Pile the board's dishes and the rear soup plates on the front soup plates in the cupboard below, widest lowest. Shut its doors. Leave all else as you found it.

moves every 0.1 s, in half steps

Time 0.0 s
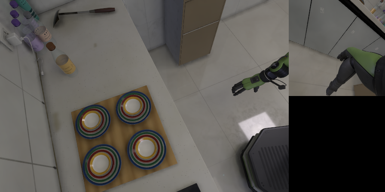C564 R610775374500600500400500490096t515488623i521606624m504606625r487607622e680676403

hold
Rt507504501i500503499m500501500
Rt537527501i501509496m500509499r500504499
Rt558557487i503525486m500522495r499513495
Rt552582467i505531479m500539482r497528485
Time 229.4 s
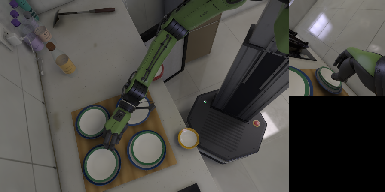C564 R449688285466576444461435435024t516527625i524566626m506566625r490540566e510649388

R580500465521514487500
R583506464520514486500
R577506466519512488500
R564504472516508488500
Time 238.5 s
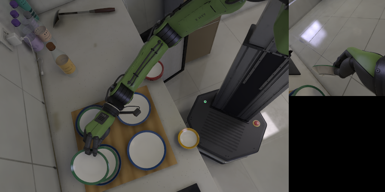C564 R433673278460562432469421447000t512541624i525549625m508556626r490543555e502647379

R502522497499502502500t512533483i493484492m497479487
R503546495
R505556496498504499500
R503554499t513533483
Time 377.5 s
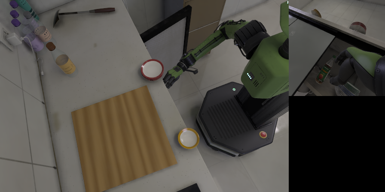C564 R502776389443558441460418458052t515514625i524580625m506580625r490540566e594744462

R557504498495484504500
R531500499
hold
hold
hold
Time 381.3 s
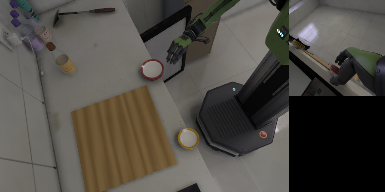C564 R507706388446556437464417457052t515514625i524580625m506580625r490540566e597673465

R501452503e500456500
R501452503e500456500
R501452503e500456500
R502454501e501458498
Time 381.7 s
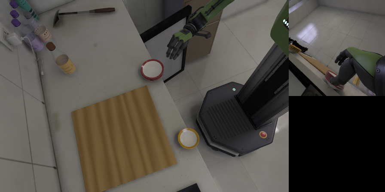C564 R507696388446556437463417457052t515514625i524580625m506580625r490540566e597663465

R502460501e505460496
R502466501e506464494
R502474501e504474498
R500484500e500484500
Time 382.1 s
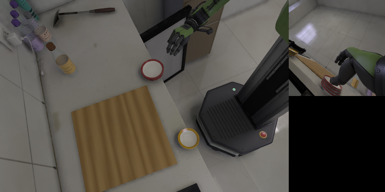C564 R507690388446556438463417458052t515514625i524580625m506580625r490540566e598655464

R500492500e500494500
hold
hold
hold
R487500506t500505500i500495500m500495500
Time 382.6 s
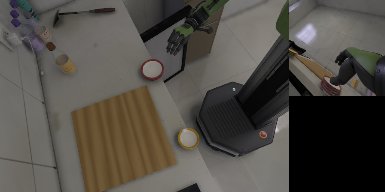C564 R507689388446556438463417458052t515514625i524580625m506580625r490540566e598654464

R473502515499502502500
R461506519499504502500i500495500m500495500
R459510523500506500500t500504500i500495500m500495500
R462508522500506500500t500503499i500499500m500499500
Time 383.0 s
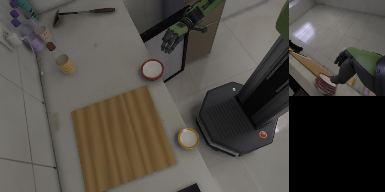C564 R500690393444555439463417459041t515519625i524575625m506574625r490540566e593655463

R469506517500506500500t501514497i499493499m500494498r500500498
R482504508t500503500i500498500m500498500r501500500
Rt500511498i499494499m500494499r500500498
Rt499494501i500502500m500501501r500500501
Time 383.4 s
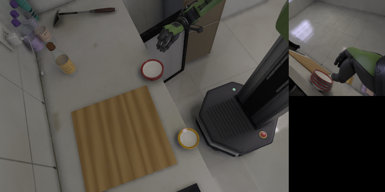C564 R496691395442555440461417460029t516526624i523570625m506570625r490540565e591656462

Rt499495501i500502501m500502501r500500501
R499502497499502502500t499490501i501506501m500506501
R500516488494510506500t500492501i500506501m500506501
R500532477489518512500i500504500m500505500
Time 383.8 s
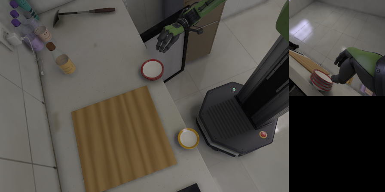C564 R496692394439553441462415463040t515520624i524574626m506574625r490540566e593659460

R498544467487524515500
R498550464488524516500t500499500
R496550470493520512500
R496544479497516505500
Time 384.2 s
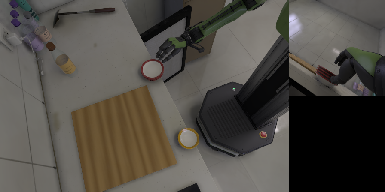C564 R495702387425541448466409476045t515517625i524576626m506577625r490540566e598673440

R493534484499512502500
R489524487500508500500
R485514487500506500500
R480506486500506500500
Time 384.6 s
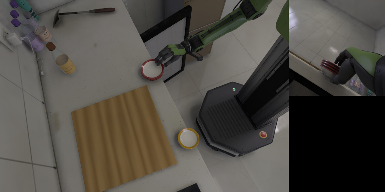C564 R492708384421540454466408480045t515517625i524576626m506577625r490540566e597677432

R480502486501504498500
R480500486501504498500t500505500i500495500m500496500
R489500491t500501500m500495500
R498500496t500501500i500495500m500495500
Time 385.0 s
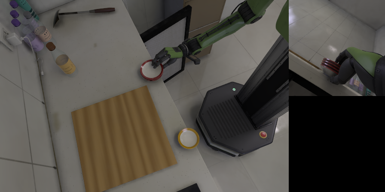C564 R489708382420541457464409480042t515517625i524573626m506574625r490540566e596678428

R500502500i500495500m500495500
Ri500495500m500495500
R500502500500500500500i500494500m500495500
R503502499i500494500m500495500
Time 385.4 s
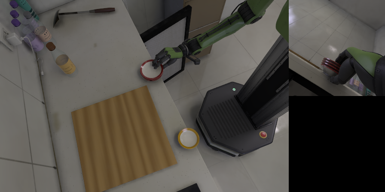C564 R489709382420541457464409480037t515517625i524568626m506569625r490540566e595678428

Ri500494500m500495500
Ri500494500m500495500
R500500500i500494500m500495500
Ri500494500m500495500
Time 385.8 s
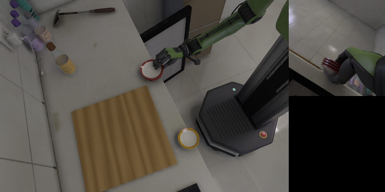C564 R489709382419540457465409481029t515517625i524561626m506562625r490540566e596678428

Ri500499500m500495500
Ri500500499m500495500
R500502500500500500500t500506499i499495498m500499499
Rt501513498i499492498m500496497r500500499
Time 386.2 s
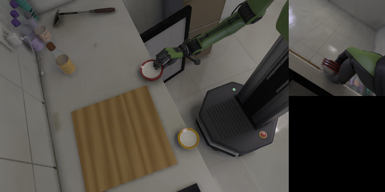C564 R489709382419540457465408481026t515519624i524559626m506559626r490540566e596678428

Rt501520496i498488497m500493496r500500497
Rt502523495i498487496m499490495
Ri497487495r500500497
Rt502523495i497486495m499489496r500500497
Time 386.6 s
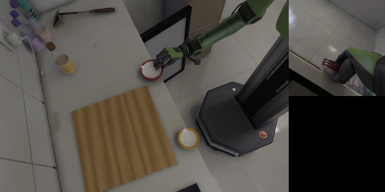C564 R489709382419540456465408481023t515521624i524558626m506558625r490540562e596678428

Rt502523494m500490496
R500498500500500500500m500490496r500500497
R500494500r500501497
R500492500500498500500
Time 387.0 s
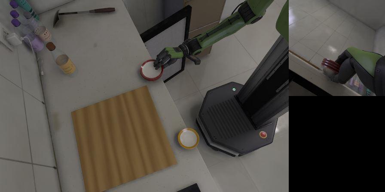C564 R489708382419540456465408481022t515520624i523557626m506557625r490541559e596678428

R502492501m499491496r500501498
R502492501r500501498
R502492501500498500500
R503488502m500493497r500501499
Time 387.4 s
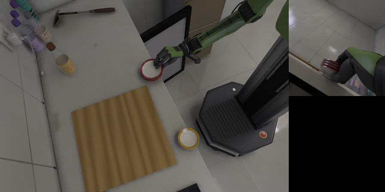C564 R489707382420540455465408481021t515521624i523556626m506557625r490542557e596678429

R502482501500496500500r499501499
R500472500500496500500t502523494
R498464499500494500500
R498456499500494500500
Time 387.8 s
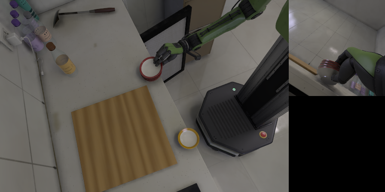C564 R489702382421540453466408480019t514522624i523555625m507557625r489543556e597676433

R497454498499494502500
R498470496499496502500t503522494m499492496
R499488497
hold
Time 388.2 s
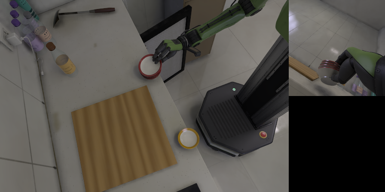C564 R489696382423540451466408478019t514522624i523555625m507557625r489543556e596675436

hold
hold
R523500500499498502500t504522494
R548502500500494500500
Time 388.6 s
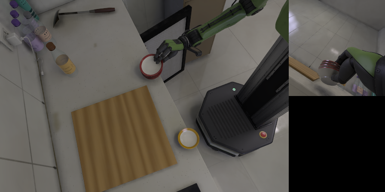C564 R490696382423540450466408478019t514522624i523555625m506557625r489543556e597675437

R574502499500494500500
R592502500500492500500
R599504499499494502500m499493497
R597502500499496502500
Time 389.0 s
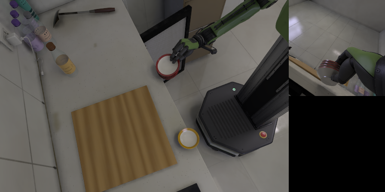C564 R511697382426541447467409476019t515522624i523555625m506556625r489543556e611670441

R581500500
R560500500t502522494
R532500500
hold
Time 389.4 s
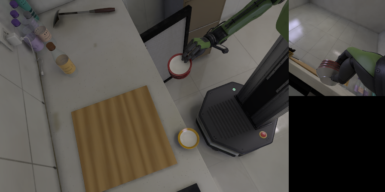C564 R522697382426541446467409476019t515522624i523555625m506556625r489543556e621666442

hold
hold
hold
R501500498
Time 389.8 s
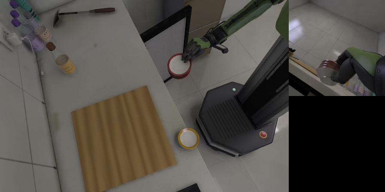C564 R522698382426541446467409476019t515522624i523555625m506556625r489543556e621666442

R501508498
R501518498e501518498
R500526500e502528497
R501536498e502536497
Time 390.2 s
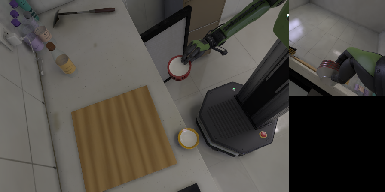C564 R522702382426541446467409476019t515522624i523555625m506556625r489543556e621670442

R501544498t501522494e502544497
R501550498e501548494
R501554498e502548492
R501550498e501548494
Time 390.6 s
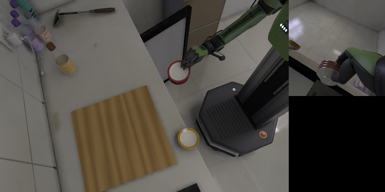C564 R522712383426541447467409477019t514522624i523555625m506557625r489543556e621680441

R500546496t502522495e500546496
R500544496e501544498
R502544497e501544498
R502542497e501544498
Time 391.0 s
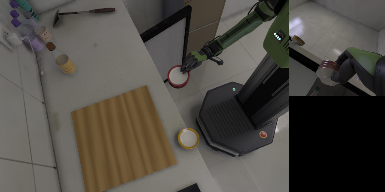C564 R522724382426541447467409477019t514522624i523555625m506557625r489543556e621690441

R502546497e501546498
R499548497e500546496
R499546497e499546497
R502544497e501544498
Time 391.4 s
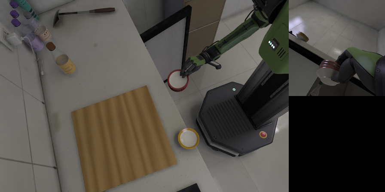C564 R522734383426541447467409477019t514522624i523555625m506557625r489543556e621700441

R502544497e503544499
R502546497e502546497
R500544496e501544498
R500544496m500494497e501544498
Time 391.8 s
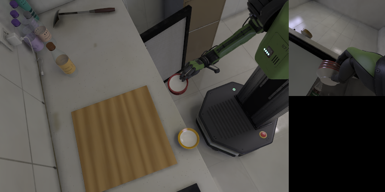C564 R522744382426541447467409477019t514522624i523555625m506557625r489543556e621710441

R502544497e501544498
R502544497e501544498
R501546498t503522494e501546498
R499544497m499493496e501544498
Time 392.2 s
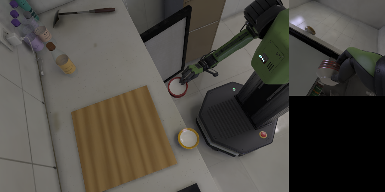C564 R522754383426541447467409477019t514522624i523555625m506557625r489543556e621720441

R499538497e500542500
R502530497e500538504
R502520497m500494497e502526501
R501510498
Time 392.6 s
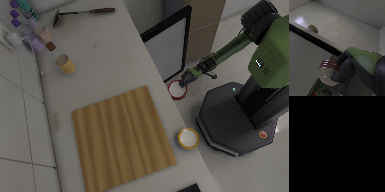C564 R522759382426540446467409476019t514522624i523555625m506557625r489543556e621728442

hold
hold
Rm499493497
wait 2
R498500499
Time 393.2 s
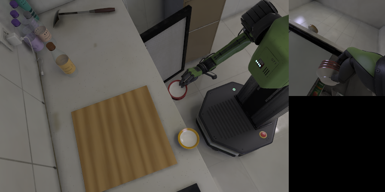C564 R522760382426541446467409476019t514522624i523555625m506557626r489543556e621728442

R480500502502498501500
R455498506503496499500
R429498512501494498500
R410498515501496498500
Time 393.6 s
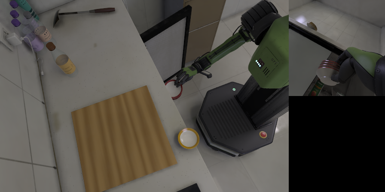C564 R513760384428542445467409474019t514522624i523555625m506557626r489543556e613730444

R401498515504502498500
R399496516504506498500
R397496515502510497500
R397496515502512497500
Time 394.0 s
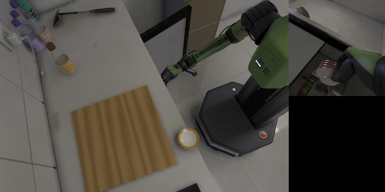C564 R491760388427545448463411474019t514522624i523555625m506557626r489543556e596733444

R397496515502516497500
R397496515504518498500
R396498512504518498500
R396498512502520497500
